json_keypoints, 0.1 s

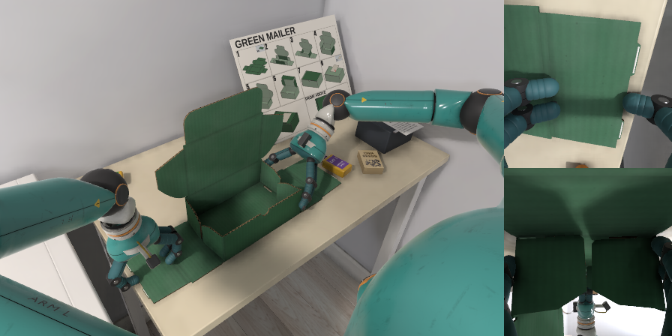R 518 -162 31, -6 77 -64, -100 -9 -1, 126, tips 0 -76 144, 12 67 148, -12 75 146. L 509 175 7, 0 -19 -98, -2 98 -19, 53, tips 0 39 130, 12 -32 130, -12 -32 130. Base. Camera 62 297 617, 60 -49 -64, -62 -78 2
{"right": {"points": [525.0, -253.7, 107.2, 590.4, -155.1, 31.4, 444.8, -168.0, 30.0], "thumb": [0.0, -76.0, 144.1], "index": [11.5, 67.4, 148.5], "middle": [-11.5, 75.1, 145.9]}, "left": {"points": [508.3, 197.5, 125.2, 508.1, 210.6, 0.4, 509.4, 138.6, 14.4], "thumb": [0.0, 38.7, 130.4], "index": [11.5, -31.9, 130.5], "middle": [-11.5, -31.7, 130.3]}, "base": [0.0, 0.0, 0.000]}

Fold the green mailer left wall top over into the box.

{"right": {"points": [525.2, -251.1, 104.7, 584.1, -152.9, 28.3, 449.6, -165.2, 28.2], "thumb": [0.0, -62.5, 148.5], "index": [11.5, 67.3, 148.6], "middle": [-11.5, 56.8, 151.2]}, "left": {"points": [508.5, 194.3, 127.8, 508.3, 197.8, 4.4, 509.2, 141.2, 16.4], "thumb": [0.0, 30.2, 130.9], "index": [11.5, -32.5, 130.8], "middle": [-11.5, -31.7, 130.2]}, "base": [-0.1, -0.1, 0.000]}
